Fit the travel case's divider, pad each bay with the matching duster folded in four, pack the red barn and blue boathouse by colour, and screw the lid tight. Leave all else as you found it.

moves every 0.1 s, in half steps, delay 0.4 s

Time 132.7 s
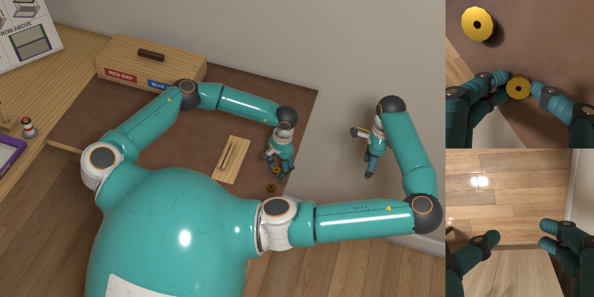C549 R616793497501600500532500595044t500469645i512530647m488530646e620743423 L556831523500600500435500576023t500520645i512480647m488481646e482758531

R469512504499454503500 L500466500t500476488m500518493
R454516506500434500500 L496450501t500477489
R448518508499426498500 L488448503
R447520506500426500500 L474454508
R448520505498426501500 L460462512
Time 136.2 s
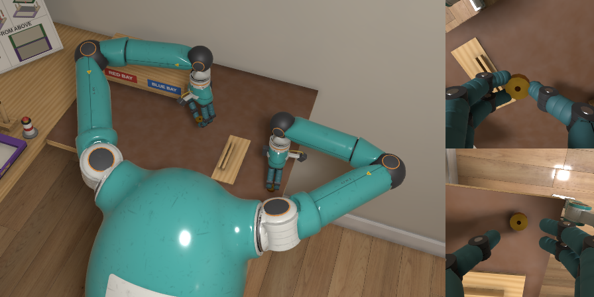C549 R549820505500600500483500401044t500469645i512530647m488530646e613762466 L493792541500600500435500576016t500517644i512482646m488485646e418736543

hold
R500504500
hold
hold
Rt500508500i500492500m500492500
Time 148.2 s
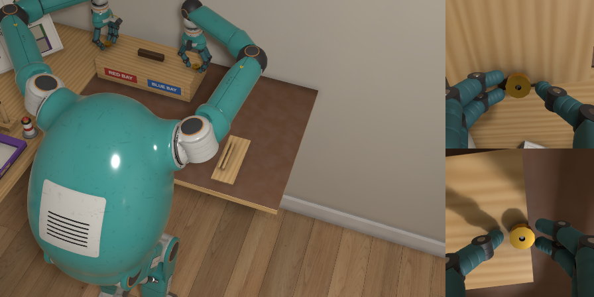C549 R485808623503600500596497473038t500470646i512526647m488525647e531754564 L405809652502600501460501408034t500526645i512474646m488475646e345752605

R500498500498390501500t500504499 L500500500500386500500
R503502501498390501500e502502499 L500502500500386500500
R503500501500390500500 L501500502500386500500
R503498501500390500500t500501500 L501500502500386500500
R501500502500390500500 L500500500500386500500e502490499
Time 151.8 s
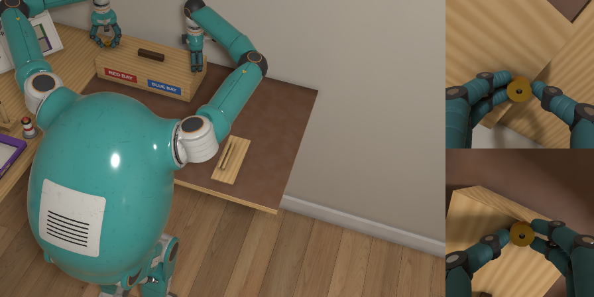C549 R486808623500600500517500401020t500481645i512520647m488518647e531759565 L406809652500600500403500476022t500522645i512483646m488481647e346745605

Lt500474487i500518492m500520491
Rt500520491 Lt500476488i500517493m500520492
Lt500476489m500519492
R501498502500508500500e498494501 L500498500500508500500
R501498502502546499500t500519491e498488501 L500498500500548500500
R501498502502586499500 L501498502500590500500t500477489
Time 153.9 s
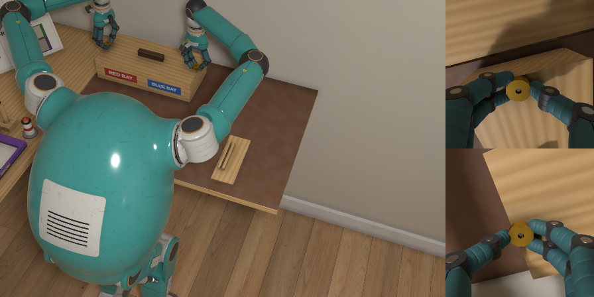C549 R487808623500600500431500573017t500482645i512518646m488515646e533757564 L406809653500600500576500565016t500518644i512486646m488484646e346749606

R496498501503608501500 L502498496500614500500
R497498502503608501500 L501500497499616498500
R497500502500610500500e497492499 L501500497499616498500
R496500501500610500500 L501498497500614500500t500481492i500514494m500516494
R496500501502610499500 L499500498500614500500
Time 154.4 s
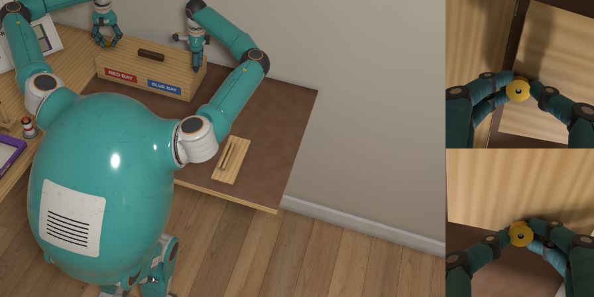C549 R487808622500600500525500597017t500482645i512517646m488515646e533756564 L406809652499600500594501465016t500518644i512486646m488483646e347750606

R497500502502610499500 L499500498500616500500
R497500502500610500500e495496503 L499498498500616500500
R498500504501608502500 L497500499500614500500e500500500
R498500504503602501500 L497500499500606500500
R499500503502566499500 L498498501500568500500i500513495
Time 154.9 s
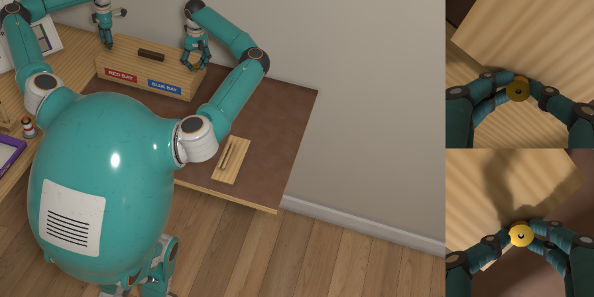C549 R486808622500600500596500530017t500482645i512518647m488515646e532755564 L406809652500600500515500401016t500518645i512486646m488483646e346752606

Lt500481492
L500500500500504500500
hold
Rt500515494i500488495m500491496 Lt500486494i500510496m500512495
Rt500505498i500496499m500497499 Lt500495499i500503499m500504499
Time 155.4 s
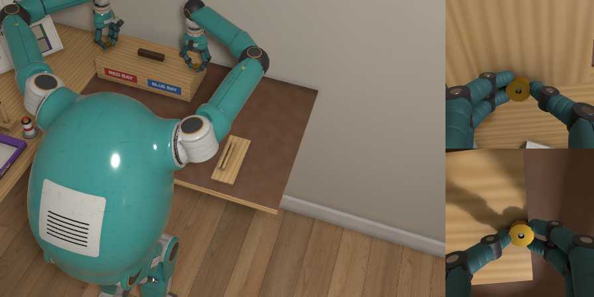C549 R486808623500600500592500462017t500483645i512518647m488515646e532754564 L406809652500600500446500416016t500518645i512486646m488484646e345752606

Rt500499500i500501500m500501500 Lt500501500i500499500m500499500
Rt500498500i500502500m500502500 Lt500502500i500498500m500498500
Rt500497500i500503500m500503500 Lt500503500i500497500m500497500
R500500500t500496500i500504500m500503500 Lt500504500i500496500m500496500
Rt500493500i500505500m500507500 Lt500506500i500491500m500493500
Rt500495500 Lt500504500m500495500
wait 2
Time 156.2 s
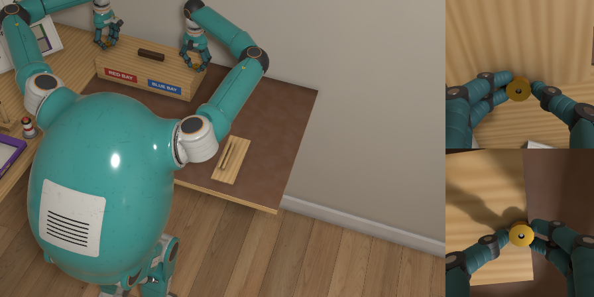C549 R486808623500600500593500462024t500479645i512521647m488519646e532754564 L406809652500600500446500416023t500521645i512482646m488480646e345752606

R500500500500492500500t500500501 L500498500500492500500
R500496500498452501500 L500496500500452500500
R502492499498410501500e500498500 L500492500500408500500
R501494497500388500500e502496499 L500494500500386500500
R502498499500382500500 L500498500500382500500
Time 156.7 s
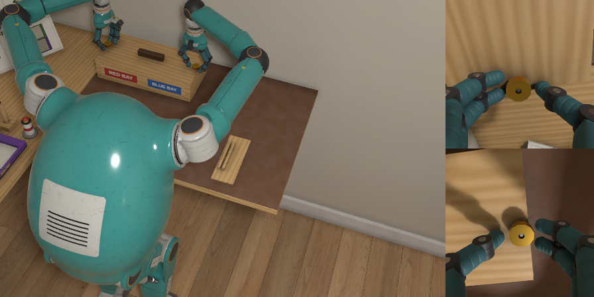C549 R486808623500600500593500463034t500474645i512525647m488525646e532754564 L406809652500600500446500416034t500526645i512474646m488475646e345752606

R502500499500382500500 L501502502499380498500
R502500499498384501500 L501500502499380498500e503494501
R503500501498382501500 L501500502500382500500
R503502501500382500500e502500499 L501498502500382500500
R503502501500384500500 L500502500500382500500
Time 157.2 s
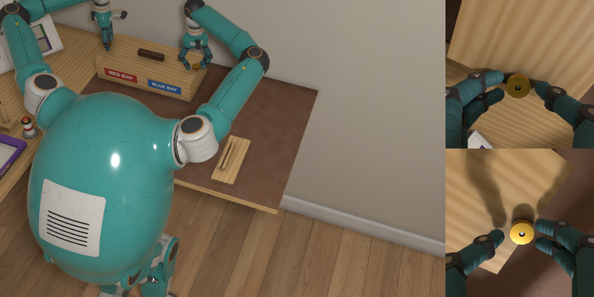C549 R486807622500600500588500548034t500474646i512526647m488525646e532755564 L406808652500600500531500405034t500526645i512474646m488475646e346751606

R501498502500384500500 L498500501500382500500
R501500502499382498500 L498502501498382501500e501490497
R499500503500382500500 L498500501498380501500
R499500503498382501500e498502501 L500498500500380500500
R501500502498382501500 L498500501500382500500
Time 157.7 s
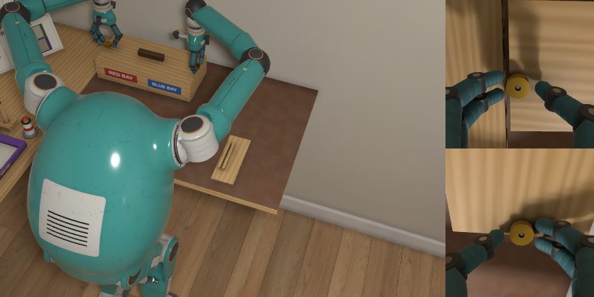C549 R487807622500600500499500600034t500474646i512526647m488525646e533756564 L406808652500600500599500485034t500526645i512474646m488475646e346750606

R499500503500384500500 L498500501500382500500
R499500503500384500500e497500502 L498500501500382500500e502490499
R498500501499382498500 L499500498500382500500
R498498501500382500500 L499500498500382500500
R497500499500382500500 L499500498498380501500
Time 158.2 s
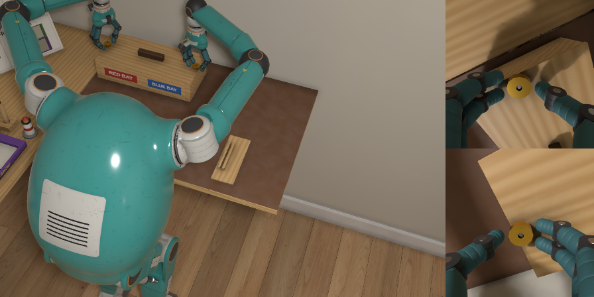C549 R487807623499600500411500545034t500474646i512526647m488525646e532757564 L406808652500600500558500581034t500526645i512474646m488475646e346749606

R498500501500382500500e498498501 L499500498498380501500
R497502499499382498500 L501500497500382500500
R497500499500384500500 L499500498500382500500e501488497
R497504499498384501500 L500504500500382500500
R499508498498390501500 L500506500500390500500
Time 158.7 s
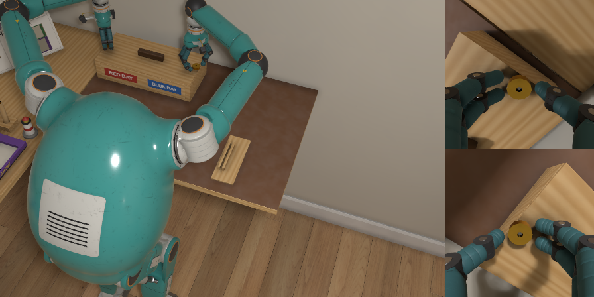C549 R486807623500600500418500442034t500474646i512526647m488525646e532758564 L405808652500600500454500589034t500526645i512474646m488475646e346747605

R499506498500430500500 L500506500500430500500
L500502500500474500500
hold
R500500500500500500500
hold
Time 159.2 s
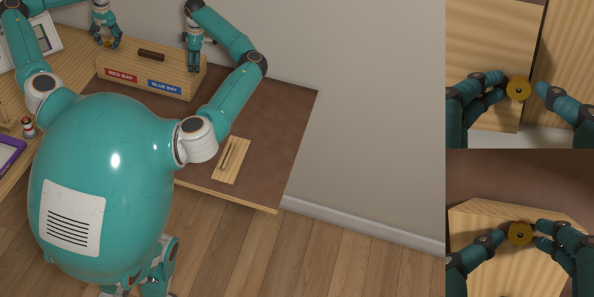C549 R486808623500600500507500400034t500474646i512526647m488525646e532760565 L405809652500600500400500506034t500526645i512474646m488475646e346745605

hold
Rt500505500i500495500m500497501 Lt500496500i500503500m500504500
Rt500506500i500489500m500489501 Lt500490500i500511500m500511500
Rt500506500i500494500m500490500 Lt500490500
Rt500506500i500494500m500494500 Lt500493498i500504499m500505499
Rt500504499i500496499m500497499 Lt500485493i500509496m500511495
Rt500509496i500492497m500494497 Lt500477489i500514494m500518492
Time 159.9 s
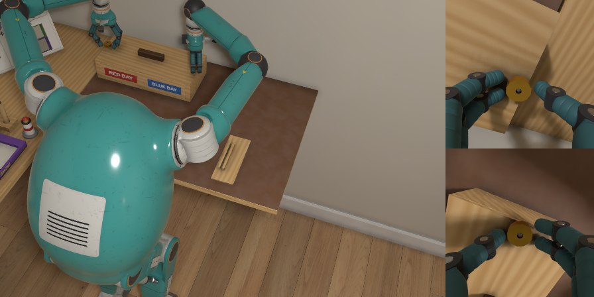C549 R486808623500600500511500401027t500477646i512521647m488522647e532759565 L405809652500600500400500502027t500522645i512477646m488479647e346745605

R500500500t500512495i500490496m500492497 Lt500479490
Rm500494497 Lt500477489i500514495m500520492
Rt500512495i500489496m500494498 Lt500480490i500512495m500518493
Rt500513495 Lt500485493i500507497m500513495
R500498500500508500500t500514495i500488496m500493498e498494501 L502498499500508500500
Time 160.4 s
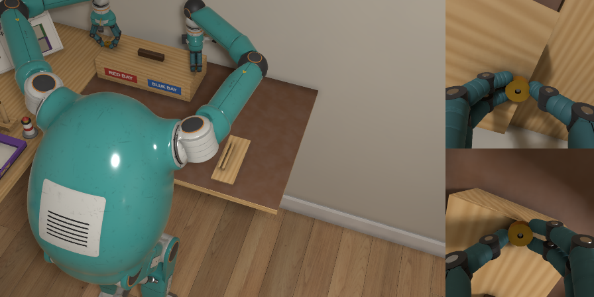C549 R486808623500600500511500401018t500481645i512518647m488514646e532760565 L405809652500600500400500502017t500517644i512485645m488482646e346746605

R500498500500548500500e498492501 L500498500500548500500
R501498502500592500500 L500500500500592500500t500483492i500509496m500515494
R503498501502612499500 L500498500500614500500t500480490i500512495m500517493
R502500499502616499500e502494499 L501498502500618500500t500478489i500513495m500519492e501502502
R502500499500618500500t500515494i500486495m500491497 L503498501500618500500t500476487i500515494m500521491
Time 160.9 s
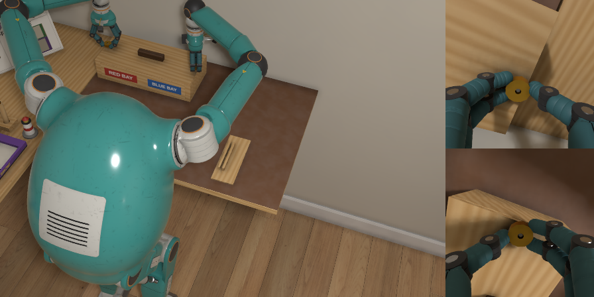C549 R486808623500600500497500400017t500481645i512518647m488514646e532759565 L405809652500600500401500516017t500517644i512485645m488482646e346746605

R502498499500618500500t500516493i500485494m500490496 L502498499500620500500
R502498499502618499500t500517493 L502498499500620500500
R502500496502618499500e503494498 L502498499500620500500e500502500
R502498496500618500500i500486495 L503498498500618500500
R502498496500616500500 L503498498500618500500
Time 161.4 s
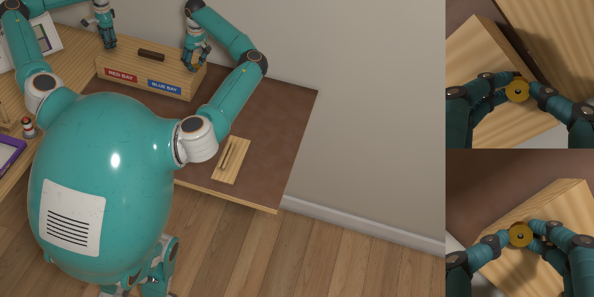C549 R486808624500600499411500455017t500481645i512517647m488514646e532758565 L405809652500600500467500595016t500517644i512485644m488482646e346748605

R501498497502616499500e502496499 L502498499502620499500
R499498496502618499500 L501498497502620499500
R498498497503618501500 L501498497500618500500t500478489i500513495m500519492
R498498497501618502500e503494498 L501498497500618500500t500480491i500512496m500518493e500500500
R498498497500618500500 L501498497502620499500t500477489i500514495m500520492
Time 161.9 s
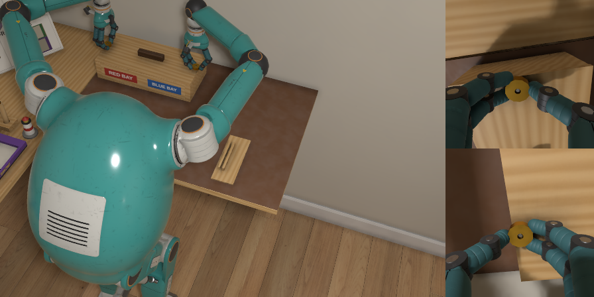C549 R487808623500600500418500557017t500481645i512517646m488513646e532758564 L406810652500600500569500572016t500517644i512485644m488482646e346749606

R496498498500616500500 L499498498502620499500
R497498499502616499500e498496501 L499498498500618500500t500476488i500516494
R497498499502618499500 L499498498500618500500
R496498501502618499500e499492498 L499498498500618500500e500500500
R496500501501618502500 L497498499500618500500
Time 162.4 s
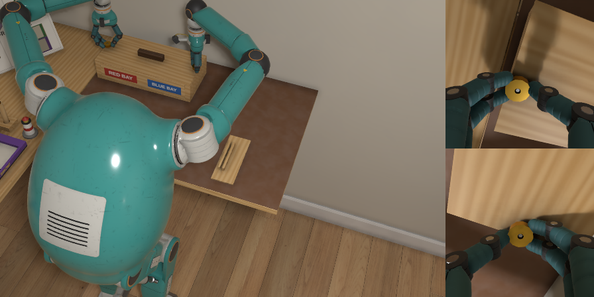C549 R487808622500600500513500599017t500482645i512517646m488514646e533757564 L406810652500600500596500471016t500517644i512485645m488482646e346750606

R496500501501618502500 L497498499500620500500t500479490i500513495m500519492
R497498502500618500500e499492498 L497498499499620498500
R497498502502616499500 L497498499499618498500t500481491i500511495m500517493e500500500
R497498502502610499500 L497498499500610500500t500480491i500512495m500518493
R499498503500570500500 L502498499500572500500t500479490i500515494
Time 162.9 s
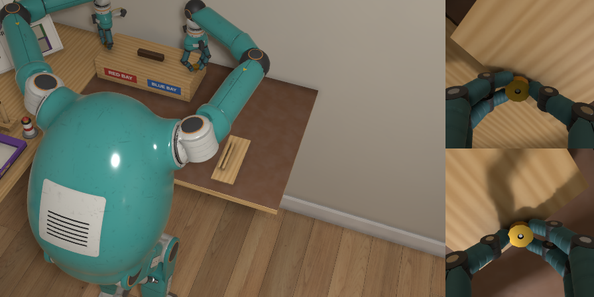C549 R486809622499600500594500535017t500482645i512517647m488514646e533756564 L406810651500600500518500402016t500517644i512485645m488482646e346752606

Lt500477488i500518492m500518492
Rt500515493m500491497
Lt500478489i500518493
Rt500511496i500489496m500493498 Lt500483492i500513495m500514495
Rt500504499i500496499m500498499 Lt500494498i500505499m500505499
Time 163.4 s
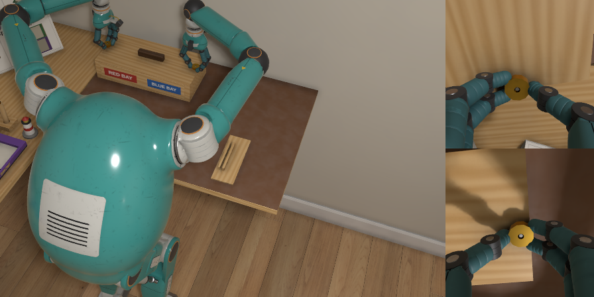C549 R485809623500600500593500462016t500482645i512517647m488514646e532755564 L405810652500600500446500416016t500516644i512483645m488484645e345752606

Rt500499500i500501500m500501500 Lt500501500i500499500m500499500
Rt500498500i500502500m500502500 Lt500502500i500498500m500498500
R500500500t500497500i500503500m500503500 Lt500503500i500497500m500497500
Rt500496500i500504500m500504500 Lt500503500i500496500m500496500
Rt500494500i500506500m500509500 L502500499500500500500t500506500i500494500m500494500
Rm500509500 Lt500505501i500496501m500494500
Rm500506500 L500502500t500504501m500496500
Ri500501499m500502500 Li500499501
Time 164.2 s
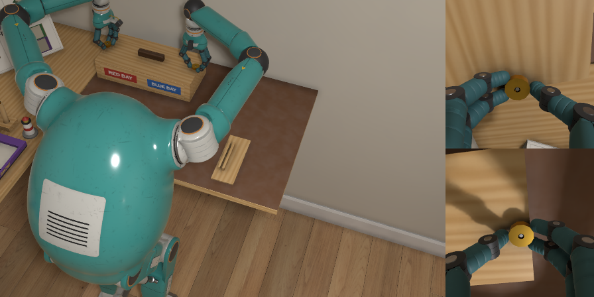C549 R485808623500600500593500462023t500479645i512521647m488517646e532755564 L405809651500600500446500416023t500520644i512480645m488480646e345752606

R500500500500492500500 L500500500500492500500t500502500
R500496500500452500500 L500496500500452500500i500499500
R500494500500408500500 L501494502500408500500m500501500
R499496498500386500500e500498500 L499494503500388500500i500499500e501490497
R499498498500382500500 L501498502500384500500
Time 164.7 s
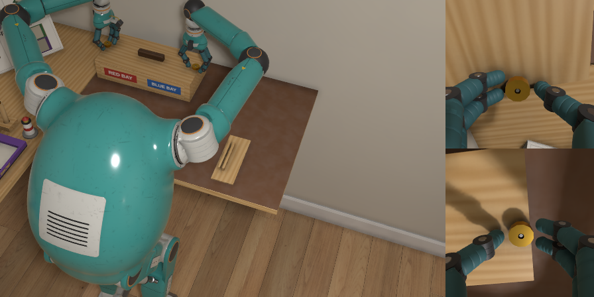C549 R485808623500600500593500463035t500473645i512526647m488526646e532755564 L406809651500600500446500416033t500525645i512476646m488474646e345752606

R502498499500382500500 L501500502500382500500
R503500501497380499500 L501500502500382500500
R503500501497380499500e498502501 L498500501500382500500
R503502501500382500500 L498500501500384500500e502490499
R503500501500382500500 L500500500500384500500
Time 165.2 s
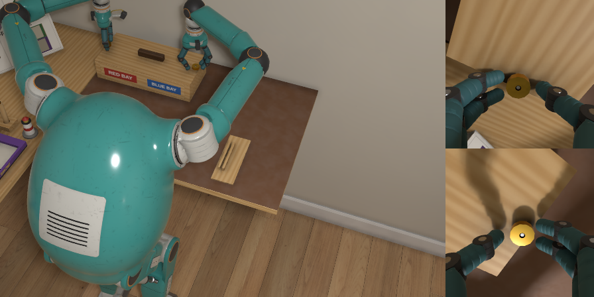C549 R485807622500600501587500549035t500473645i512526646m488526646e532755564 L406808652500600500530500405035t500527645i512475646m488475646e346751606

R501500502498380501500 L501498502500382500500
R499500503498380501500e497500502 L501500502500382500500
R499500503500382500500 L499502503500382500500
R501498502500382500500 L498500501500384500500
R501500502498380501500 L497500499500384500500e503492501
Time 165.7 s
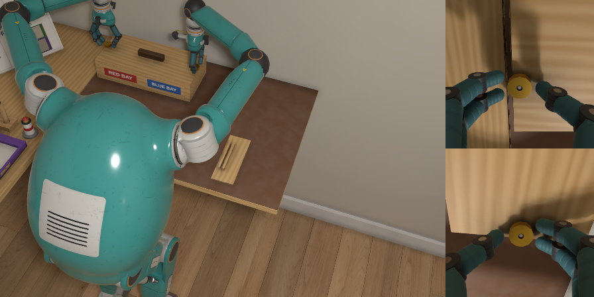C549 R486807622500600500496500600035t500473645i512526646m488526646e532757564 L406808652500600500598500482035t500527645i512475646m488475646e346750606

R499500503500380500500 L499500498500382500500
R497500502500382500500e495496503 L500500500500382500500
R497502502499382498500 L498502501498382501500
R498500501500382500500 L498500501500384500500
R498500501498380501500 L499500498500384500500e502490499
